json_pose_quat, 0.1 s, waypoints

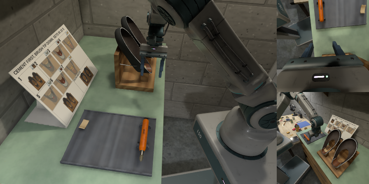R 303 -330 179, 12 38 -92, 95 -31 0, 66. Camera 501 311 665, -17 -73 -66, -98 19 4
{"arm": {"position": [0.303, -0.330, 0.179], "rotation": [0.120, -0.793, -0.575, -0.162], "gripper": 0.066}}

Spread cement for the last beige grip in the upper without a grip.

{"arm": {"position": [0.319, -0.278, 0.162], "rotation": [0.146, -0.784, -0.569, -0.199]}}
